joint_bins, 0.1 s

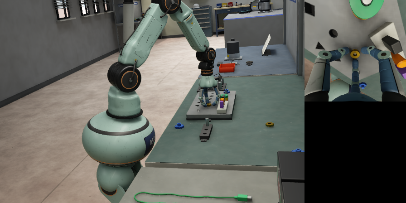R joints -44 27 116 -10 33 121, 299 304 26, 0 -1 -100, 36 -93 1, 35, tips 0 -26 146, 22 12 146, -22 13 146. Torso joints 282. Base. Camera 515 -1375 572, -28 92 -29, 96 26 -11

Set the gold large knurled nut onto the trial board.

128 125 128 129 132 127 63 128 128 128 128 128 128 128 128 128 128 128 128 128
